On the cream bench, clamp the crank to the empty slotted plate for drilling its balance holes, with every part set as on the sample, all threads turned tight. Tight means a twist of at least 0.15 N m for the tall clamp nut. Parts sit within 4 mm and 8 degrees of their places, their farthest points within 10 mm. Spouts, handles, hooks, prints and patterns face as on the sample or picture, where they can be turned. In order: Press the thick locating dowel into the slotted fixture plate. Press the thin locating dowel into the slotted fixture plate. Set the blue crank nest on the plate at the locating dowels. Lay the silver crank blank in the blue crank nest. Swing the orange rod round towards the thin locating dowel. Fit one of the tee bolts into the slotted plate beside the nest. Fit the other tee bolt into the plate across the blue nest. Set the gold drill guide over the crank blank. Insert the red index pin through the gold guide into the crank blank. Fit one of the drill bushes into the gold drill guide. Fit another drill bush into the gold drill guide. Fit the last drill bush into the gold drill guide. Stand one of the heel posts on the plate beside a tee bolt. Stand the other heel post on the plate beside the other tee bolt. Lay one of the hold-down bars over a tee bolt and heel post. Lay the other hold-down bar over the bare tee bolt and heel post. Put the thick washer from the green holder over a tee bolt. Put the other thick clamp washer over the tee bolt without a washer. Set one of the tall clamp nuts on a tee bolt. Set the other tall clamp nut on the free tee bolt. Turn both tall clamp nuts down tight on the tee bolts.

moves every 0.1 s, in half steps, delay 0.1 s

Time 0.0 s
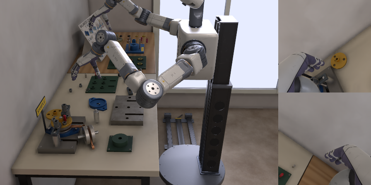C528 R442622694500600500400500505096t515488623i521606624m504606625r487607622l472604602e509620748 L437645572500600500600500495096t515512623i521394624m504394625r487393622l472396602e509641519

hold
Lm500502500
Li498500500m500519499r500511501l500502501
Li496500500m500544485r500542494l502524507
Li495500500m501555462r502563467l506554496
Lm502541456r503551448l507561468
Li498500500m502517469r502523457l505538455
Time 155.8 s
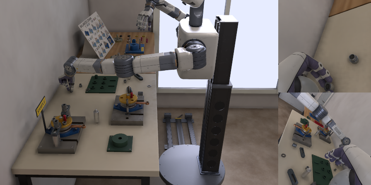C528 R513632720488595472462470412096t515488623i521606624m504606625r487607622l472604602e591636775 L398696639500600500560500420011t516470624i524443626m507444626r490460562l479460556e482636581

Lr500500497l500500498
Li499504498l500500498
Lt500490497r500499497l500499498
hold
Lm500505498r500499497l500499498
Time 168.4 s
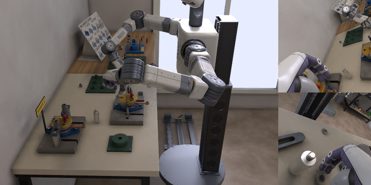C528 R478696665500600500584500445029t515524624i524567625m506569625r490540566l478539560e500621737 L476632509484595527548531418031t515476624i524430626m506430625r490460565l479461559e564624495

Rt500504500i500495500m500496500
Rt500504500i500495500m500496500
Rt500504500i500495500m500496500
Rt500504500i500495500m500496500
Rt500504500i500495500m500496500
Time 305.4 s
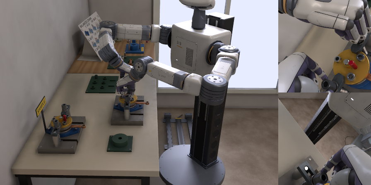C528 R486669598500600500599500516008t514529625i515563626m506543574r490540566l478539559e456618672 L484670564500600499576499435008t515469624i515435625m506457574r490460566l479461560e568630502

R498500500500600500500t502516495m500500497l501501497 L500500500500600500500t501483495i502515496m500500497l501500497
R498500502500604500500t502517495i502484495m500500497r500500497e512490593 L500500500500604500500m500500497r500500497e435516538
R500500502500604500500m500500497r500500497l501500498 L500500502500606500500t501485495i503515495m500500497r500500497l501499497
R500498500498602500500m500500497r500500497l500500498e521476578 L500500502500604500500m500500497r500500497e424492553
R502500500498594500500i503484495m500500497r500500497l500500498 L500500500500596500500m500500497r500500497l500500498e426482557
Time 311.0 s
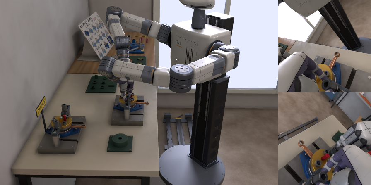C528 R486670598500600500514500401006t514532624i516562625m507544564r490541558l479540552e463605701 L484670565501600500432501426006t515468624i515438626m507456564r490460557l479460552e540625524

Rm500501499r499501499l500501499 L500500498500500500500m500499499r500498499l500499499
hold
hold
R500500500500498500500t503512497i501490497r500501499 L502500500500498500500t501488496i502514495
R500500500500494500500t501504499i500496499r500501500 L502500500500496500500t501495499i501505499
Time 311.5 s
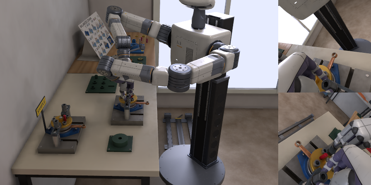C528 R486670598500600500513500401007t515532624i516562625m507545563r490542556l478542551e463605700 L484670564501600500432501426007t515469624i515438626m507456563r490458556l478458551e540625524

R500500500500488500500t500499500i500501500r500500501 L500500500500488500500t500501500i500499500r500501500
R500500500500476500500t500497500i500503500r500499501e498502500 L500500500500476500500t500503500i499497500e515496483
R500500500500454500500t500495500i500505500e492522493 L500500500500454500500t500504500i499495500
R500500500500432500500t500493500i500506500m500499505r500498503l500499501 L500500498500432500500t501507500i500493500m500500502r500500503l500501501
R500502500500416500500i500504500m500500506r500497503l501498505 L500500498500416500500t500505500i500495500m500501507r500501504l501502505
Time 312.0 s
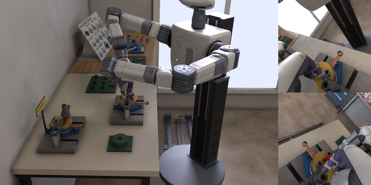C528 R486670598500600500542500409015t514526624i516568625m507544564r490541558l478541551e462609699 L484670565501600500458500409015t515473624i515432626m507456563r490459557l478459551e546626518

R500500498500404500500t501497500m499500506r500499506l500499504 L500500498500404500500t500503500m500499507r500501507l500501504
R500500498500396500500m499500506l500500504e477524426 L500500500500398502500m500500506l500500504e578482439
R502500498500394500500r500500503l500499504 L502500500500394502500i500501500m499500505r500500504l500501504
R502500500500396500500i499500500m500500502r500500502l501499504e484512407 L502498500500398502500r500500502l501501504
R500500500500402500500m500500502r500500502 L500498500500404502500r500500502e560444472
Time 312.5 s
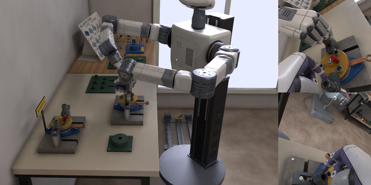C528 R486670598500600500597500476018t515523624i516570625m506544573r490539564l478539558e457616681 L484670564501600499544499410019t515477624i515430626m506456573r490460564l478461558e564621504

R498500500500410500500 L500498500500410502500m500500502r500500502e539424491
R500502502500416500500r500501501 L500500502500416500500m500500501
R500502502500422500500r500501501e503500432 L500498502502420500500
R500500500500426500500 L500498502500424500500
R498500498502432500500e508492442 L500500500500430500500
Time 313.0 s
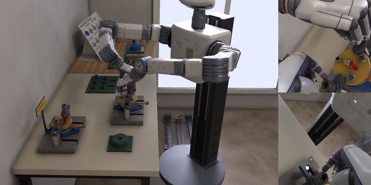C528 R486670598501600500585500553019t515523624i515570625m506544574r490540566l479539559e456616662 L485670564501600500595499468018t515477624i515430626m506457574r490460566l479461559e570603505

R500500500502442500500 L500500500500440502500
R500500500500466502500 L498498500500466502500
hold
L500500500500498500500
hold
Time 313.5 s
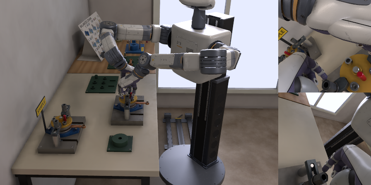C528 R486670598500600500572500570019t515523624i515570625m506544574r490540566l479539559e457616656 L484669564500600500599500489018t515477624i515430626m506457574r490460566l479461559e568600507

hold
R500500500500504500500t500502500i500498500 L500500500500504498500t500497500i500504500
R500500500500510500500t500505500i500496500 L500500500500508498500t500495500i500507500
R500500500500516500500i500496500 L498500500500516500500t500495500i500507500
R500500500500524500500t500504500i500496500 L500500500500524500500t500495500i500507500
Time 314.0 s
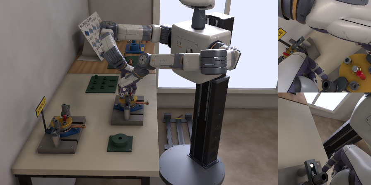C528 R486670598500600500577500564013t515528624i515567625m506544574r490540566l479539559e457616657 L484670564501600500598499481011t515472624i515436626m506457574r490460566l479461559e568601506

R500500500500544500500t500504500i500496500e496496532 L500500500500544500500t500495500i501507500
R500500500500562500500i500496500 L500500500500562500500t500500499i501503499
R498500500500572500500t499504500i500495500 L500502500502572500500t500494498i501508497m500500499r500500499
R498500500500578500500t500499500i500497500e495504568 L500502500502578500500t501488496i502514495m500500497r500500497l500500498
R500500500500580500500t501504499i501495499 L500500498500582500500t501483495i503517494e480574495
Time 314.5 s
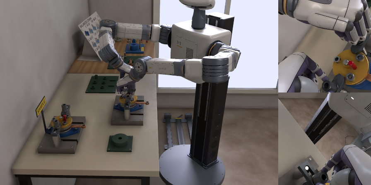C528 R486670598500600500599500517009t514530625i515564626m506544574r490540566l479539559e456616669 L484670564501600500577499436008t516471624i515439626m506456573r490460565l479461559e569610503

R500500500500586500500t502510497i502489496m500500497r500500497l500500498e505492582 L500500500500588500500m500500497r500500497l501500497
R500500500498596500500t502516495i502485495 L500500500500598500500m500500497r500500497
R498500502498604500500m500500497r500500497l501500497e514488591 L500500500502604500500t501485496m500500497r500500497l501499497e435538538
R500500502500604500500t502516495m500500497r500500497 L500500500502606500500m500500497r500500497
R500498500500598500500i502486495m500500497r500500497l501501498e521474574 L500500498500600500500
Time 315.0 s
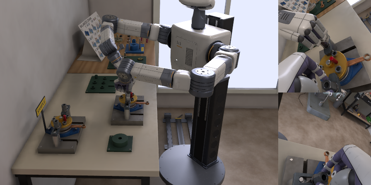C528 R485670598500600501578501437007t515531624i515562625m506544570r490540562l479539556e459613691 L484670565501600500503500400007t516470624i516439626m506456568r490460560l479460554e556623510

R502498500498592500500m500500497r500500497l500500498e524462558 L500500498500594500500m500500497r500499497l500500498
R500498500498586500500 L500500498500586500500
R502498500500576500500m500500497r500501497l500500498e518458525 L502500498500576500500m500500497l500500498
R502498498500562500500 L502500498498562500500m500500497r499499498l500499499
R502498498500536500500 L500498498498536500500
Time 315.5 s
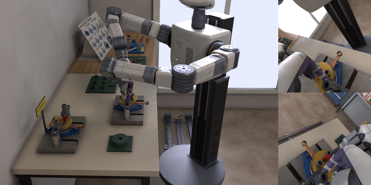C528 R486670598500600500519500402007t515531624i515562625m506544566r490541558l479540553e463604700 L484670565501600500436501423007t515470624i516439626m506456564r490459557l479460552e541625523

Rm500500497r500501498l500501498
L500500498500502500500m500499499r500498499l500499499
hold
Rt502515496m500501499r499501499 Lt502486496i501516495
Rt501507498i501493498r500501500 Lt501493499i500508498r500501500
R500500500500498500500t500499500i500501500m500500501r500500501 L502500500500496500500t500501500i501500500m500501500l500501501e500492498
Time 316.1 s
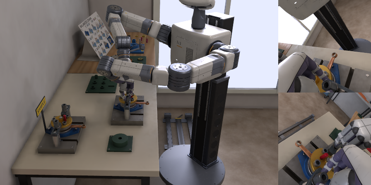C528 R486670598500600500513500401007t515531624i515562625m506545563r490542556l478541551e464604700 L484670564501600500432501427008t515470624i515439626m506455562r490457556l478458551e540625524

R500500500500492500500t500498500i500502500e500498500 L500500500500490500500t500502500i501498500
R500500500500484500500t500496500i500504500r500499500 L500500500500482500500t500504500i500496500
R500500500500464500500t500495500i500505500m500499503r500500502l500499502 L500500500500464500500t501507500i500491500m500501503r500501502l500500502
R500502500500440500500t500495500m500499505r500498503l500499505 L500502500500440500500t500505500i499493499m500501506r500501506
R500500500500422500500i500503500m500500506r500499506 L500500498500422500500t500502500m500500506l501501505
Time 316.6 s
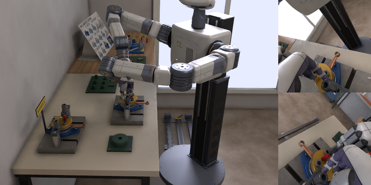C528 R486670598500600500531500405015t515526624i515568625m506544565r490542558l478540552e462606699 L484670565501600500447500415017t515476624i516432626m506457564r490459557l478459553e545624519

R500500498500408500500m500500506 L500500498500410500500m500500506l501501503
R500500498500398500500m500500502r500500504l500500502 L500500498500400502500m500500506r500500502e578486439
R502500498500394498500m500500502 L502500500500396502500i500501500m500500502r500500502l500500502
R502500500500396498500m500500502r500500502l500500502 L502498500500396502500m500500502r500500502e573458457
R500500500500400500500r500500502l501500502 L502500502500400500500m500499502r500500502
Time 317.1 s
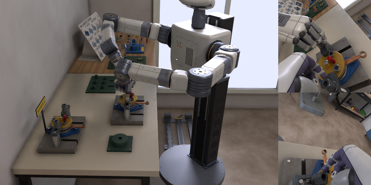C528 R486670598500600500592500461018t515524624i515570625m506543572r491540564l478539557e457615682 L484670564501600499529499404018t515477624i515430625m506457572r490459563l478460557e563620505

R498500500500408500500m500500502e494502415 L500498500500408502500m500500502r500500502l500500502e545430487
R500500500500414500500 L500498502500416502500
R500500500500422500500 L500498502500422502500r500501501e517418511
R500502500500426502500 L500500502502426500500l501501501
R498502502500430502500e506496446 L500500500502428500500
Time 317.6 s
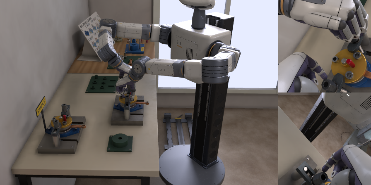C528 R486670598500600500590500543018t515524624i515570625m506543574r491540566l479539559e456616663 L484670564501600500590499457018t515477624i515430625m506457574r490460566l478461559e570602505

R500500500500436500500 L500500500500434500500
R500498500500456500500 L500498500500454500500
R500500500500480500500 L498500500500478500500
hold
hold
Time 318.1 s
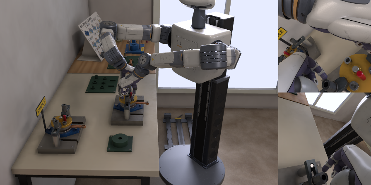C528 R486670598501600500572500570018t515524624i515570625m506543574r491540566l479539559e457615656 L484670564501600500599499489018t515477624i515430625m506457574r490460566l479461560e568596508

hold
R500500500500504500500t501504500i500496500 L502500500500504500500t500495500i499504500
R500500500500508500500 L500500500500508500500
R500500500500516500500t500504500i499496500e499494508 L500500500500514500500t500495500i500504500
R500500500500524500500t500503500i500496500 L500500500500524500500t500495500i500504500
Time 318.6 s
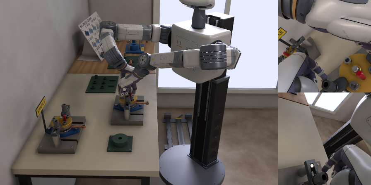C528 R486670598501600500575500567013t515527624i515567625m506543574r491540566l479539559e457615657 L484670564501600500599499485013t515473624i515433625m506457574r490460566l479461560e568597508

R500500500500542500500t500503500i500496500 L500500500500544500500t500496500i500504500
R500500500500560500500t500503500i501495500 L500500500500560500500t500496500i500504500
R500500500500570500500t500499500i500499500e496498556 L500500500500570500500t500499500i500501500e505560478
R498500500500574500500t501505499i501494498m500500499r500500499 L500500500502574500500t500493498i501507498m500500499r500499499l500500499
R498500500500576500500t502512497i502488496m500500497r500500497l500500498 L500500498502576500500t501487496i502513496m500500497r500500497l500500497
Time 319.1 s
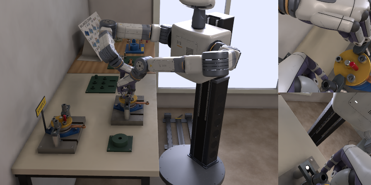C528 R486670598500600500598500519010t515528624i516563625m507543574r491540566l479539559e456615669 L485670565501600500578499437008t515469625i515436626m506457574r490460566l479461560e569608504

R500500502500582500500t502516495i502485495e503494576 L498500500500582500500t501484495i503516495l501500497
R500500502500592500500i502487496m500500497r500500497l501500497 L500500502500594500500m500500497r500500497
R500500502500602500500t503515496m500500497r499500497e514486591 L500500502500604500500t501485495i503516495m500500497r500500497l501499497e436546532
R500500502500604500500t503514496m500500497l501500498 L500500500502606500500i502516495m500500497r500500497
R500498502498600500500i501487496m500500497r500500497l500500498e523476578 L500500500500604500500m500500497r500500497l500500498e424518553
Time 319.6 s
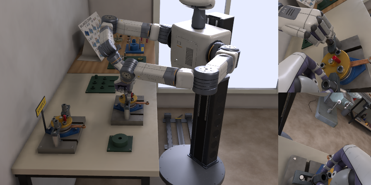C528 R486670598500600501585501447006t514531624i516562625m507543569r490540562l479540556e459613690 L484670564501600500515500401006t515468624i516437625m507457569r490460561l479461555e556622509

R500500500498592500500t504514496m500500497l500500498 L500500500500594500500m500500497r500500497l500500498
R502500500500586500500m500500497r500501497l500500498e523454542 L500498500500588500500
R502498500500578500500 L500500500500578500500m500500497r500499498l500499498
R502498500500566500500m500500497r500501498l500501498 L500498500498566500500e457494547
R502498500500542500500 L500498500498542500500
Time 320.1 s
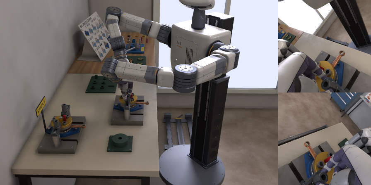C528 R486670598500600500525500403006t514531624i515562625m507543565r490541558l479540553e464603700 L484670565501600501442501419006t515468624i515437625m507457565r491460558l479460552e541624523

Lm500499499r499499499l500499499
Rm500502499r499501499l500501499
hold
Lm500499499r500499499l500499499
Rr500502499
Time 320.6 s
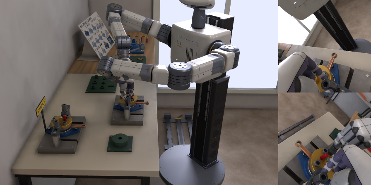C528 R486670598501600500513500401007t515531624i515562625m507545562r490543556l478541551e464602700 L484670564501600500432501427007t515468624i515437625m507455563r490458556l478458551e540623524

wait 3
R500500500t502508498i501493498 L500498500500498500500t501492498i502509498
R500500500500496500500t500501500i500499500 L500498500500496500500t500499500i500501500
R500500500500488500500t500498500i500502500 L502498500500488500500t500502500i500498500
R500500500500476500500t500496500i500504500 L502500500500476500500t500504500i499496500
R500500500500456500500t500495500i500506500m500500502r500499502l500499501e494510498 L500500500500454500500t500507500i500494500m500500502r500501502l500501501e530496468
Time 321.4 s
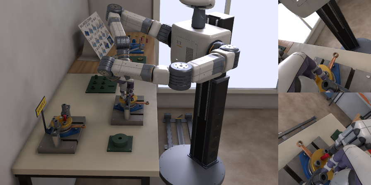C528 R486670598500600500521500402011t515529624i515564625m507545563r490543556l478541551e464603699 L485670565501600500439501421011t515470624i515434626m507455563r490458556l478458551e542623522

R500500500500436500500t501495500i500506500m500499503r500498503l500499503e485540485 L500500500500434500500m500501506r500501504l500502504
R500500498500420500500m500499506r500498507 L500500498500420502500i500498500m500502507l501503504
R500502500500406500500i500501500m499500506r500500504l501499505 L500502498500408500500m500501508r500501506l501501505
R500500498498398500500m499500506r500500503e479526430 L500500498500400500500e576484441
R500500498498394500500m500499505r500500502l500500503 L502500500500396500500m499500502r500500504l500500503
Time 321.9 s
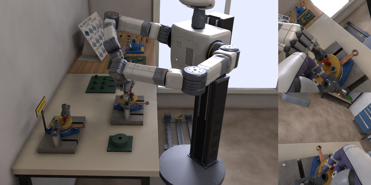C528 R486670598500600500581500441018t515524624i515570625m506545570r490542562l479540556e459612690 L484670564501600500507499400018t515476624i515430626m507457572r490460563l479460557e556622509

R500500500500396500500m500499504l500500502e484510411 L502498500500396502500m499500502r500500502e573458461
R500500500500404500500m500500502r500500502l500500502 L502498502500404502500r500500502l500500502e556438478
R500500500500410500500m500500501r500500502 L500498502500410502500e540416495
R500500500500418500500m500500501 L500500502500418502500
R500502502500424500500r500499501 L500500500500424500500l501501501
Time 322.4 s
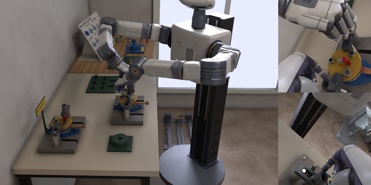C528 R486670598501600500598499521018t515524624i515570625m506543574r490541565l478540559e456614669 L484670564501600499579499438018t515476624i515430626m506457574r490460566l478460559e569605505

R500500500500430502500r500499501l501499501e506494440 L500500500502428500500
R500500500500432502500 L500498502500432500500e492436530
R500500500502438500500 L500498502500436500500
R498500500502460500500 L498498500500458502500
R498502500500484500500 L498502498500482502500
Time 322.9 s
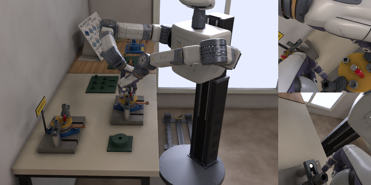C528 R486670598501600500573499569018t515524624i515570625m506543574r490540566l479539560e458614656 L485670565500600500599500488018t515476624i515430626m506457574r490460566l479461560e568592510

L498500500500496500500
hold
hold
R502500500500504500500t500504500i500496500 L500500500500504500500t500495500i500507500
R500500500500508500500 L500500500500508500500
